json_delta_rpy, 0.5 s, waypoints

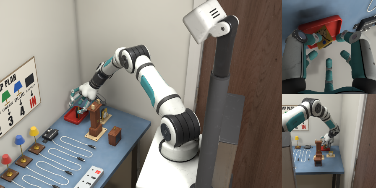R 652 -423 76, 53 23 -82, 78 24 58, 62, tips 0 -39 147, 37 -12 147, 23 31 147, -23 32 146, -37 -12 146. Base. Camera -102 1182 1501, 20 -77 -61, -96 -27 2

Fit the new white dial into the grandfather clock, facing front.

{"arm": {"position": {"x": -67.5, "y": -25.9, "z": 39.3}, "rotation": {"roll": 0.6, "pitch": 0.9, "yaw": -14.7}, "thumb": {"thumb_x": 0.0, "thumb_y": 0.6, "thumb_z": -0.3}, "index": {"index_x": -0.2, "index_y": 0.2, "index_z": 0.0}, "middle": {"middle_x": 0.0, "middle_y": -0.3, "middle_z": 0.1}, "ring": {"ring_x": 0.3, "ring_y": 0.1, "ring_z": 0.1}, "little": {"little_x": 0.1, "little_y": 0.1, "little_z": -0.1}}}
